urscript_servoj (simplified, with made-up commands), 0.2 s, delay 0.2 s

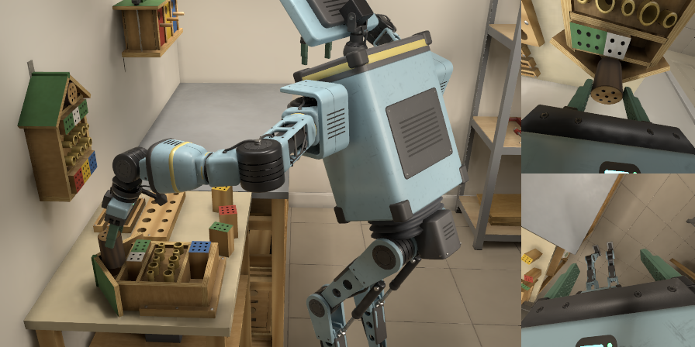R joints 130 37 -65 110 -66 116 -99, 399 -166 1175, 0 0 -100, 0 -100 0, 110. L joints 109 121 -92 97 -95 64 21, 234 753 935, 25 23 -94, -68 73 0, 55. Torso joints 421. Base. Camera -837 1251 1665, 66 -61 -45, -68 -73 -1
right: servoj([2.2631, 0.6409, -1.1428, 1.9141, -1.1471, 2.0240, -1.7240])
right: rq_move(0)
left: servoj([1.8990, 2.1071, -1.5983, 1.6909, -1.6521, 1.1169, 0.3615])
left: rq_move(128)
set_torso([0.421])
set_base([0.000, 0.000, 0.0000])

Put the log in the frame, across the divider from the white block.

right: servoj([2.2664, 0.6404, -1.1411, 1.9127, -1.1453, 2.0259, -1.7235])
left: servoj([1.9140, 2.0917, -1.7025, 1.6783, -1.6746, 1.0255, 0.3752])
left: rq_move(151)
set_torso([0.420])
